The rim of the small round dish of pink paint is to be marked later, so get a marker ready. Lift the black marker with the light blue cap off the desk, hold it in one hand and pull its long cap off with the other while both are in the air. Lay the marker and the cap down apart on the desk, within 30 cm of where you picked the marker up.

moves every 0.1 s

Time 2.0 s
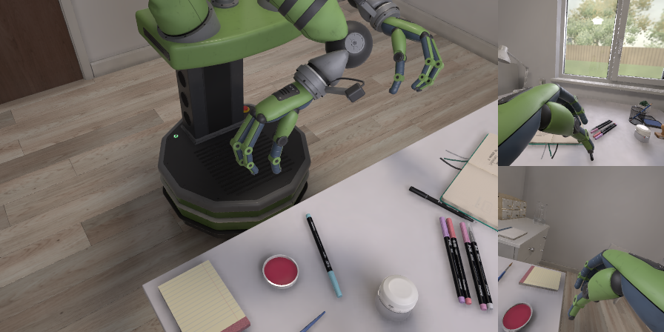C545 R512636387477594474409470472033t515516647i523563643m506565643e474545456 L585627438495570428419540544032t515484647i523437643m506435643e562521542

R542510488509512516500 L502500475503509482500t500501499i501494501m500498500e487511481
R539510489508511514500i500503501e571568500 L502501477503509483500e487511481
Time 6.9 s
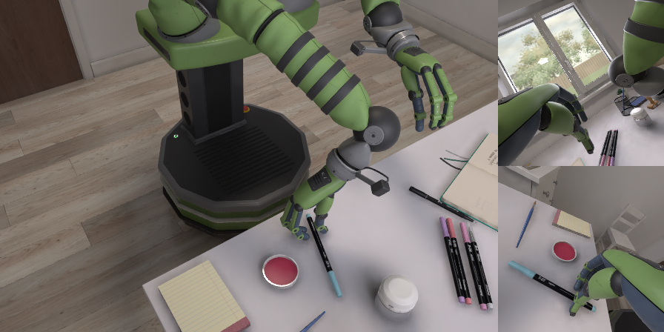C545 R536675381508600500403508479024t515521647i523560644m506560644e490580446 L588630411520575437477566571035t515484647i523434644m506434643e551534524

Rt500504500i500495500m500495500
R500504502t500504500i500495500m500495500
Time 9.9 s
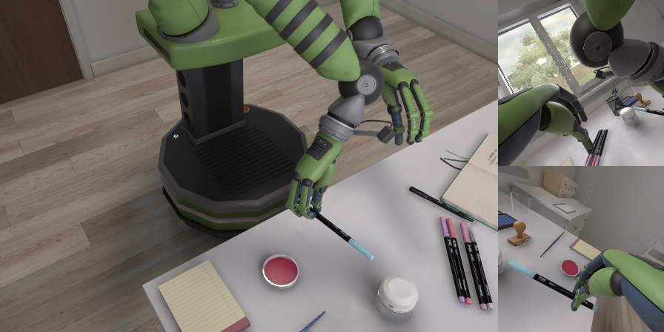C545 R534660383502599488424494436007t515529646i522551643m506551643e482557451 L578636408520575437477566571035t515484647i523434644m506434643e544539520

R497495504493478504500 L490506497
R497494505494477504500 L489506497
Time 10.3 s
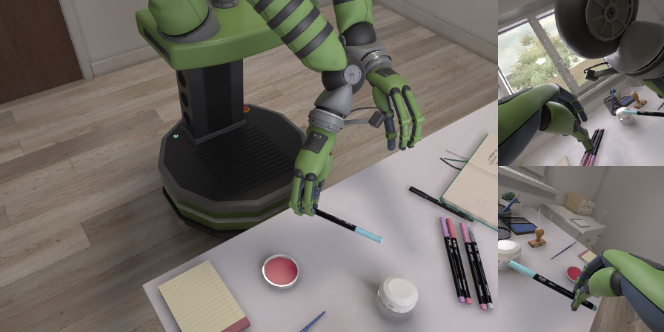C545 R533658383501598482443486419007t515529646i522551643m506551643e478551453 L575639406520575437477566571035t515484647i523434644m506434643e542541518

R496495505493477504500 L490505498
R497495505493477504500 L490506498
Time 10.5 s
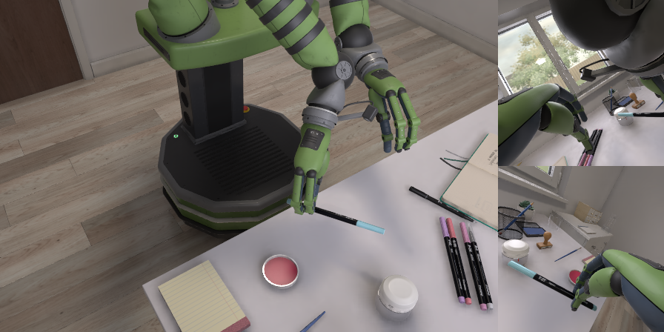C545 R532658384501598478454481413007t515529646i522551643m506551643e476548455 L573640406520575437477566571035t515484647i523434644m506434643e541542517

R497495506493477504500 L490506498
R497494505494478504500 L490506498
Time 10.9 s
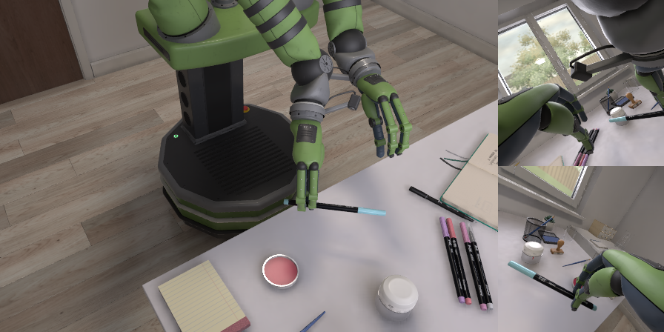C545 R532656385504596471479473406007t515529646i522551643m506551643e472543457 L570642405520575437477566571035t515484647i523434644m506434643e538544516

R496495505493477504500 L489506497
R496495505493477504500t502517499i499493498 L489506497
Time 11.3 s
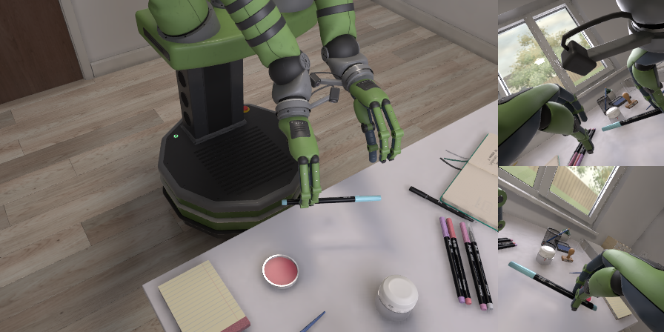C545 R530655386507594466505465406007t515529646i523551643m506551643e466540457 L566644403520575437477566571035t515484647i523434644m506434643e536546515

R497495504494479503500 L489506498
R497496503495483503500 L489506498
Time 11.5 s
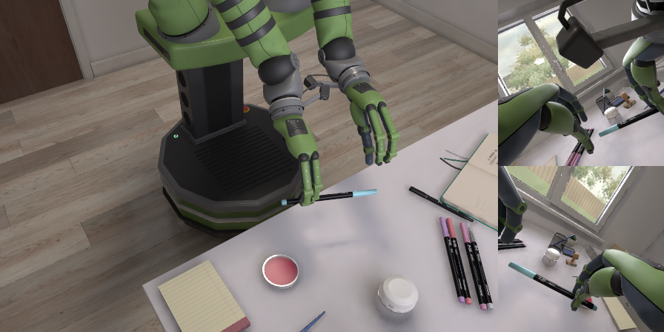C545 R530654386510593463517462409007t515529646i523551643m506551643e464539458 L564645403520575437477566571035t515484647i523434644m506434643e535547514

R498497504497488502500 L490506498
R499498503498493501500 L491505498
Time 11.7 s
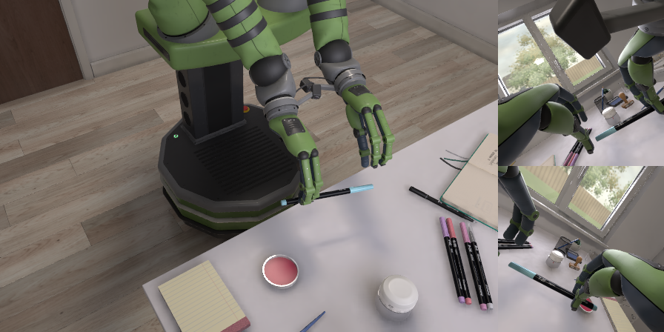C545 R530653386511592462525460412007t515529646i523551643m506551643e461539457 L562647402520575437477566571035t515484647i523434644m506434643e534548514

L491505498
L492504499
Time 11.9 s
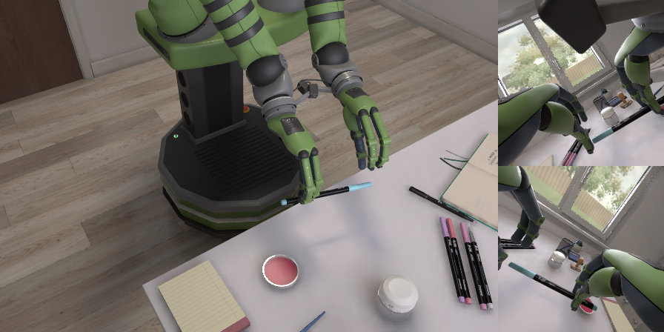C545 R530653387512592462528460413007t515529646i523551643m506551643e460539457 L561648402520575437477566571035t515484647i523434644m506434643e533549513

L494503500
hold
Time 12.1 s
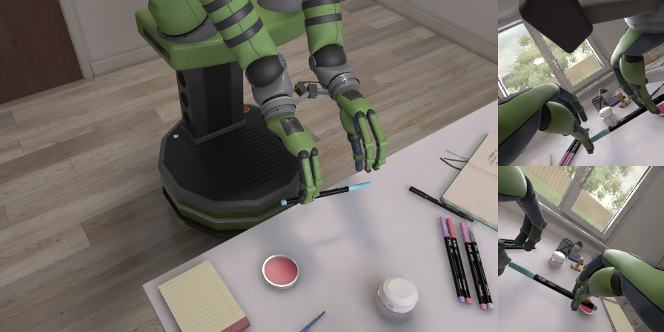C545 R530653386512592462528460413007t515529646i523551643m506551643e460539457 L560648402520575437477566571035t515484647i523434644m506434643e532549513

R500498501
L500499501
hold
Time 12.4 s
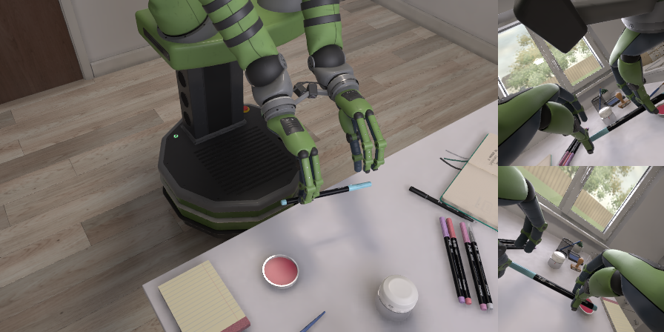C545 R529653386512592462528460413007t515529646i523551643m506551643e460539457 L559649401520575437477566571035t515484647i523434644m506434643e532550513

hold
L500503499500500501500t500497500i500503500m500502500e498505497
L499507497499500502500i500502499m500501500
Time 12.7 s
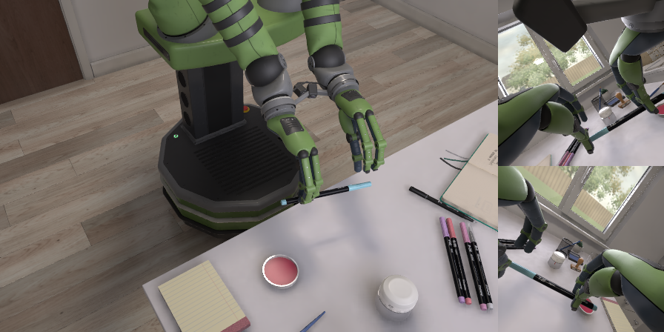C545 R529653386512592462528460413007t515529646i523551643m506551643e460539457 L560649401520575437477566571035t515484647i523434644m506434643e531550513

L498513493499501503500t500489501i499506499m500503500
L498517490499501503500t500496500i500504500m500503500
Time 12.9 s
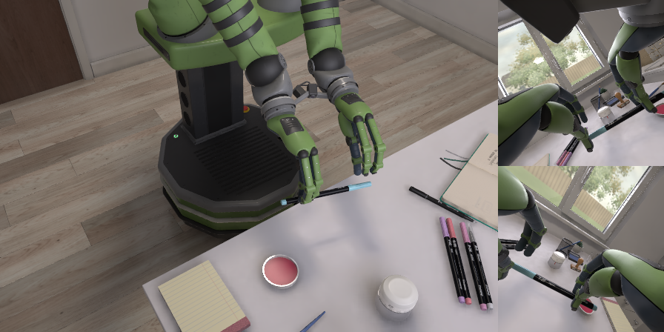C545 R529653386512592462528460413007t515529646i523551643m506551643e460539457 L559651400519575436476566571029t515480647i523437643m506436643e531552512

L499517488499501503500t500496500i500502500m500501500
L499515489t500490500i499506499m500504499
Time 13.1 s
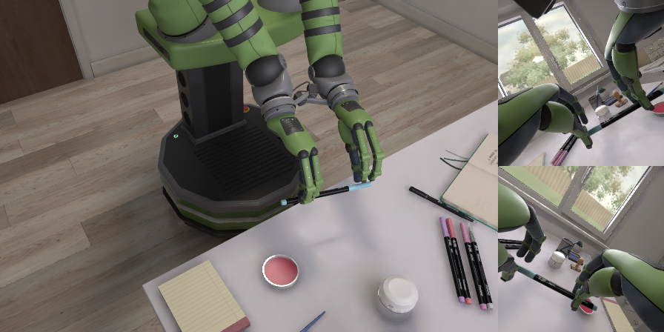C545 R529653386512592462528460413007t515529646i523551643m506551643e460539457 L559654398517575436475566571024t515477647i523439643m506438643e532555510

L499509493t499500500i500500501m500500501
Lt500503500i500500501m500502501
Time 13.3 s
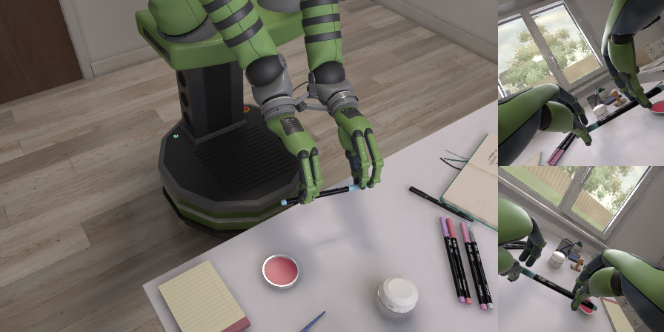C545 R529653386512592462528460413007t515529646i523551643m506551643e460539457 L558656396517575436475566571016t515472647i522442643m506439643e533557508

hold
Lt500499499i500502500m500503500
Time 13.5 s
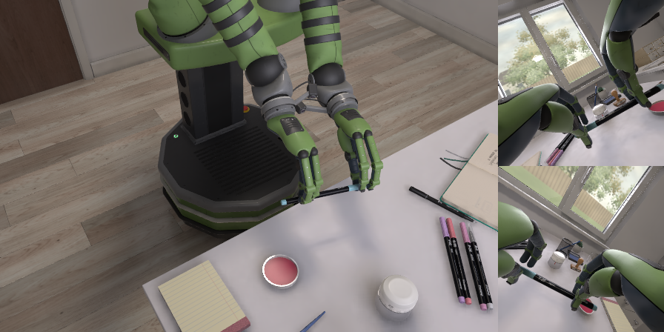C545 R529653386512592462528460413007t515529646i523551643m506551643e460539457 L558656396517575436475566571022t515477647i523440644m506439644e533558508

Lt500500499i500501500m500501500
Lt500494500i500504499m500502499
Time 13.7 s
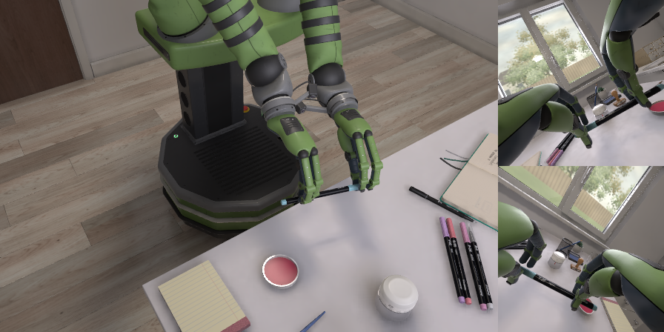C545 R529653386512592462528460413007t515529646i523551643m506551643e460539457 L558656396517575436475566571019t515475646i523441644m506441644e533558508

Lt500498500i500502500m500502500
Lt500495500i500503499m500502499
Lt500487500i499506498m500504499
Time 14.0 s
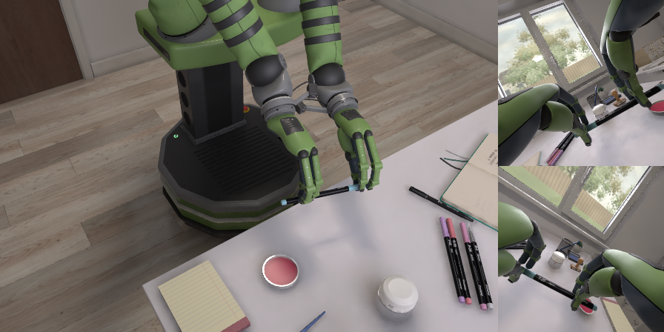C545 R529653386512592462528460413007t515529646i523551643m506551643e460539457 L558656396517575436475566571015t515473647i523444643m506442644e533558508

Rt502516499i499492496 Lt500498499i500504500m500504500
Lt500502500i500498501m500504501
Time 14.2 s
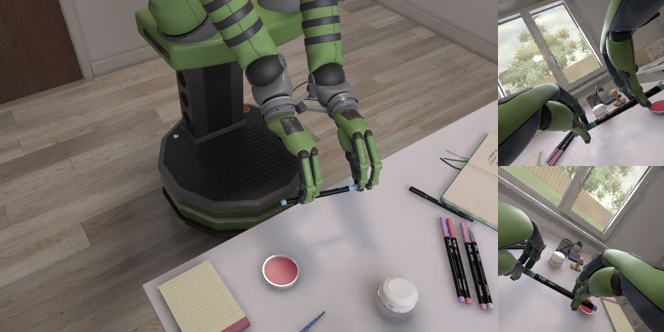C545 R529653386512592462528460413007t515529646i523551643m506551643e460539457 L558656396517575436475566571010t515469647i523445643m506444643e533558508

Lt501496499i500502499m500500499
Lt501484499i499506497m500501498
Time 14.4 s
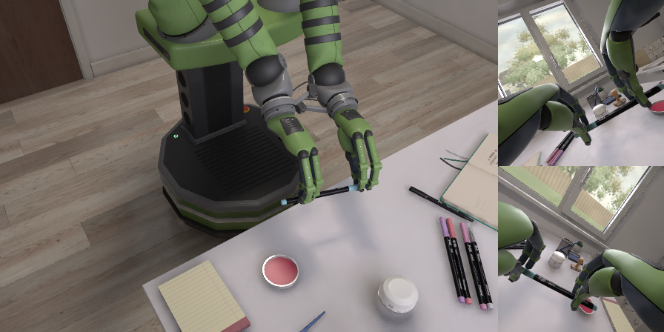C545 R529653386512592462528460413007t515529646i523551643m506551643e460539457 L558656396517575436475566571012t515472646i523444643m506445644e533558508

Lt502474498i498512495m500504497
Lt501477498i498512495
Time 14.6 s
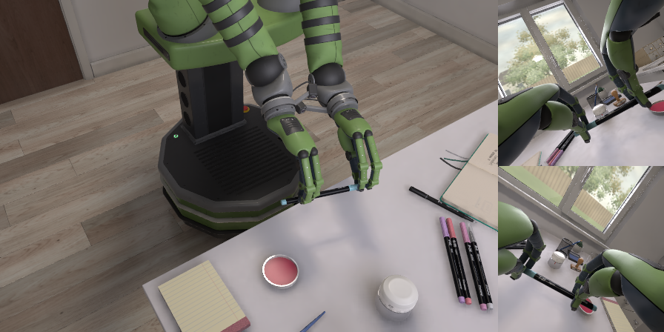C545 R529653386512592462528460413007t515529646i523551643m506551643e460539457 L558656396517575436475566571008t515467646i523444643m506443643e533558508

Lt502478497i498515494m500509497
hold
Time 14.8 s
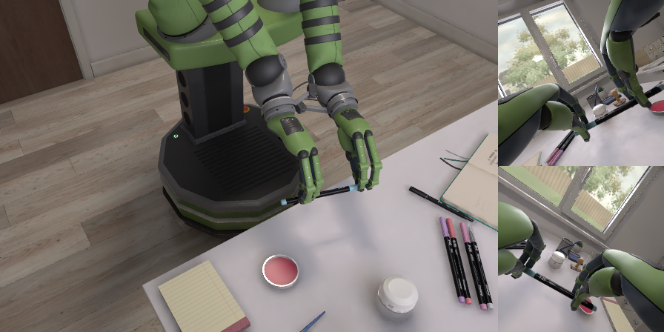C545 R529653386512592462528460413007t516529646i523551643m506551643e460539457 L558656396517575436475566570007t515466647i523444643m506443643e533558508

hold
hold
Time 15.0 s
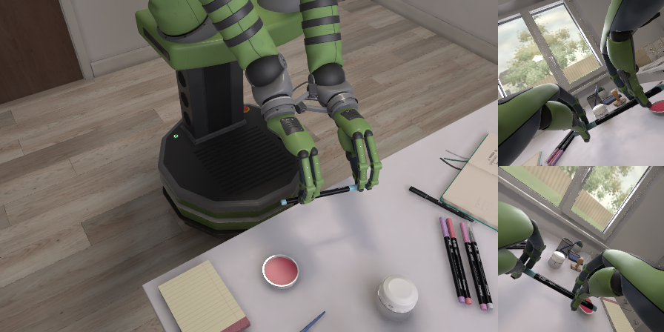C545 R529653386512592462528460413007t515529646i523551643m506551643e460539457 L558656396517575436475566570007t515467646i524445643m506444644e533558508

L500499501
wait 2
Rt501508500i499496499m500497499
Rt501500500i500499500m500499500
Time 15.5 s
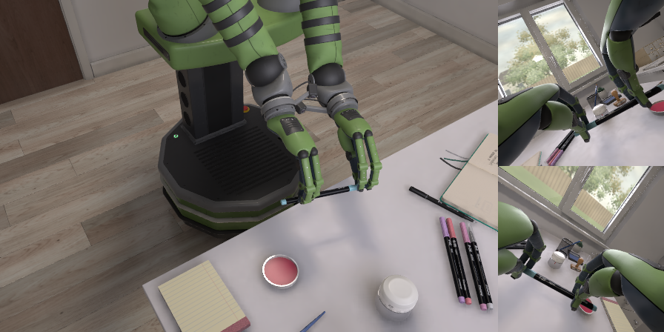C545 R529653386512592462528460413007t515529646i523551643m506551643e460539457 L558656396517575436475566570007t515467646i524445643m506444644e533558508

Rt500499500i500501500m500501500
Rt500499500i500502499m500502499
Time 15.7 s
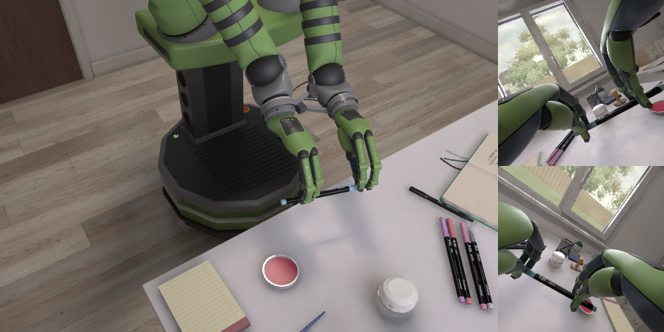C545 R529653386512592462528460413010t516527646i524552643m506552644e460539457 L558656396517575436475566570007t515467646i524445643m506444644e533558508

Rt500498500i500503499m500503499
Rt500498500i500503500m500503500
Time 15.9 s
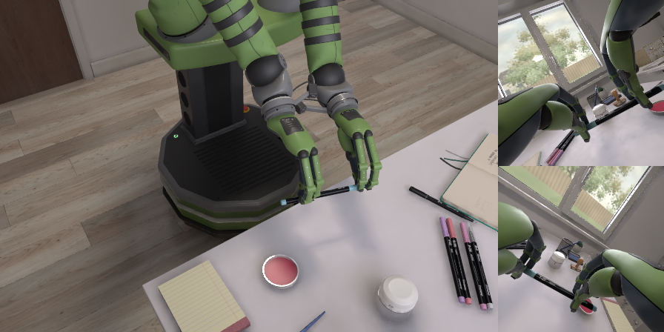C545 R529653386512592462528460413012t516527646i524553643m506553643e460539457 L558656396517575436475566570007t515467646i524445643m506444644e533558508

Rt500495501i500505501m500505501
Rt499496500
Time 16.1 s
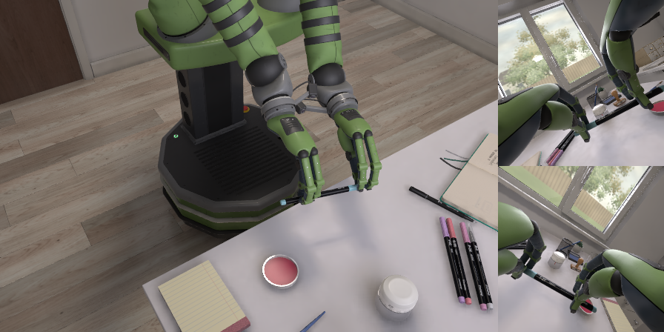C545 R529653386512592462528460413016t516524647i524555643m506556643e460539457 L558656396517575436475566571007t515467646i524445643m506444644e533558508

Lt504478497m499509495
Ri500502500
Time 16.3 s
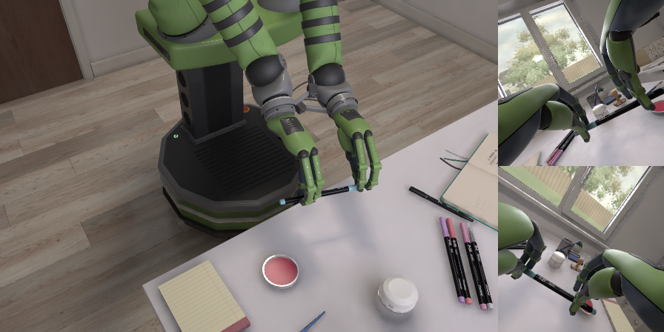C545 R529653386512592462528460413021t515522647i524558644m506558644e460539457 L558656396517575436475566571007t515467646i524445643m506444644e533558508

Rm500501500
Rt500501500
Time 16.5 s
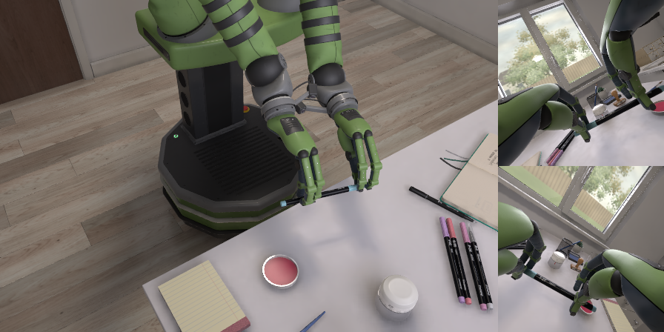C545 R529653386512592462528460413022t515522647i524559643m506558644e460539457 L558656396517575436475566571007t516467646i524445643m506444643e533558508

hold
Rt500501500
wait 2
R500503501500501501500
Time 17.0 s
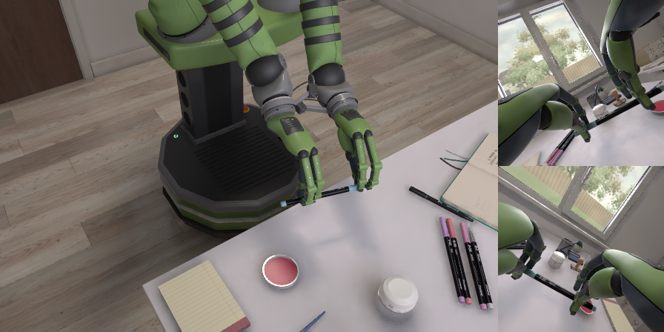C545 R529653386512592462528460413021t515523647i524559643m506559644e460539457 L558656396517575436475566571007t516467646i524445643m506444643e533558508

R500506502t500503500i500498500m500497500
R500506502500501502500i499499500m500499500
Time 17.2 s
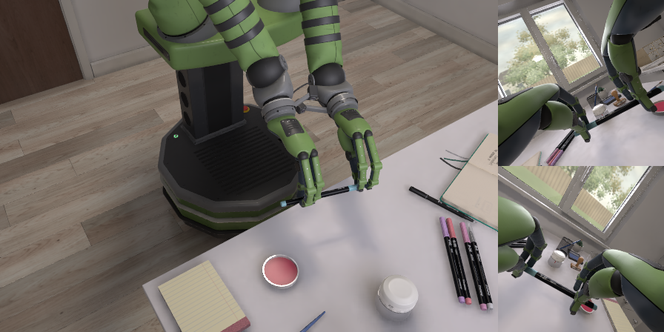C545 R529655386511592462528460413019t515524647i524558643m506558644e461539457 L558656396517575436475566571007t516467646i524445643m506444643e533558508

Rt500510500i499495498m500497498
Rt500501500i499500500m500499500
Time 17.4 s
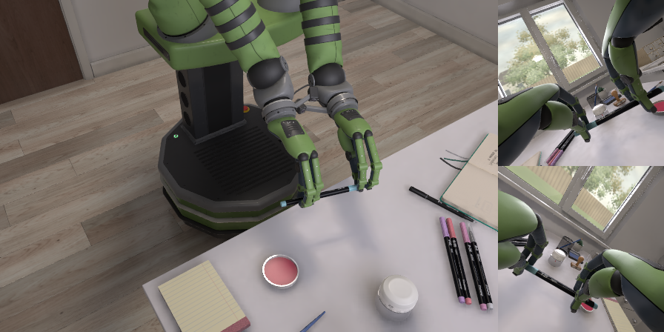C545 R529655387510592462528460413013t515528647i523556643m506557643e462539457 L558656396517575436475566571007t516467646i524445643m506444643e533558508

Rt500508500i499496499m500497499
Rt501510500i499494499m500496500
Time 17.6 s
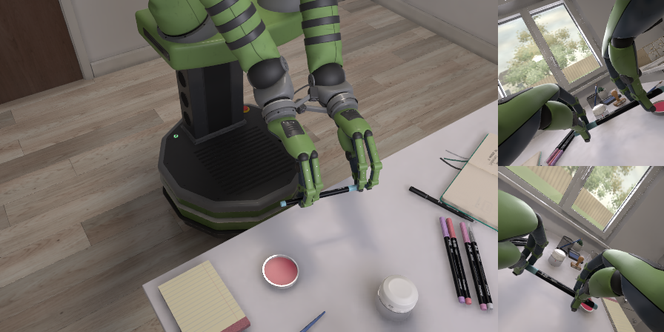C545 R529655387510592462528460413012t515529647i522556643m506556643e462539457 L558656396517575436475566571007t516467646i524445643m506444643e533558508

Rt501513499i499492497m500495498
Rt501519498i499489495m499493497
Rt501520498i499488495m499493497
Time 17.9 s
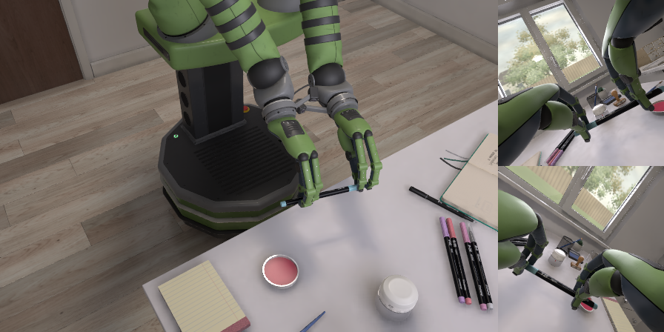C545 R529655387510592462528460413009t515531646i522555643m506555643e462539457 L558656396517575436475566571007t516467646i524445643m506444643e533558508

Rt502522498i498487496m499491497
hold
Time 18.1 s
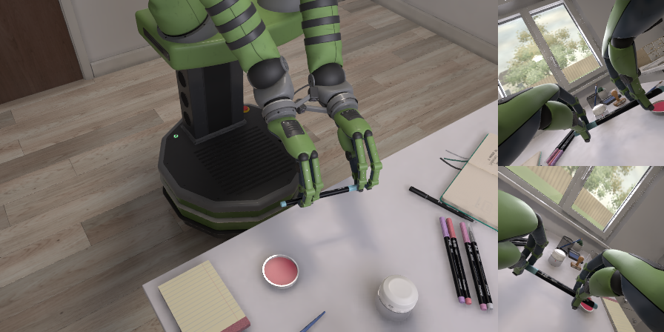C545 R529655387510592462528460413008t515532647i523554643m506555643e462539457 L558656396517575436475566571007t516467646i524445643m506444643e533558508

Ri498486495
Rm500491496
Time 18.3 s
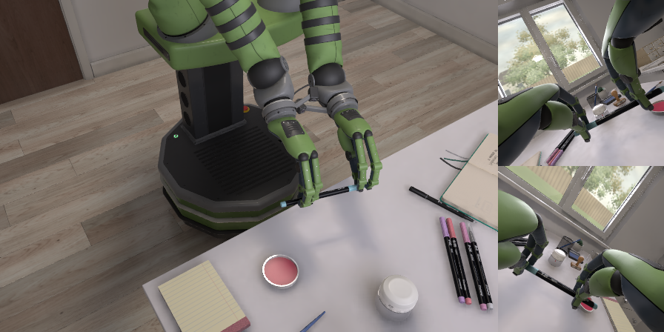C545 R529655387510592462528460413008t515532647i523554643m506555644e462539457 L558656396517575436475566571007t516467646i524445643m506444643e533558508

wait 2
L502499501
L504499502
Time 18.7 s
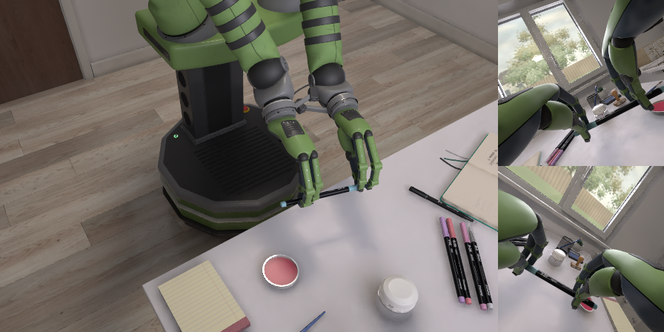C545 R529655387510592462528460413008t515532647i523554643m506554644e462539457 L559656396517575436475566571007t516467646i524445643m506444643e533558508

L506499503
L508499504
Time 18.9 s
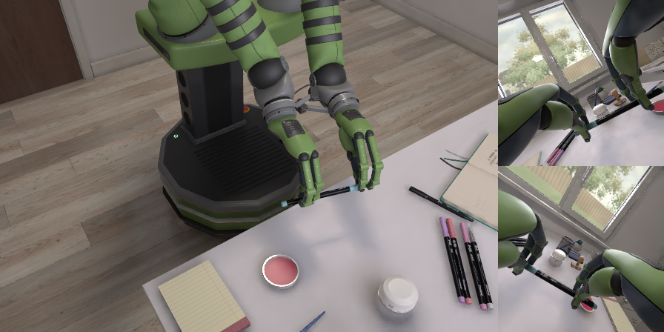C545 R530655387511592462528460413008t515532647i523554643m506554644e462539457 L559656396516575436475566571007t516467646i524445643m506444643e533558508

L511499504
L514499505
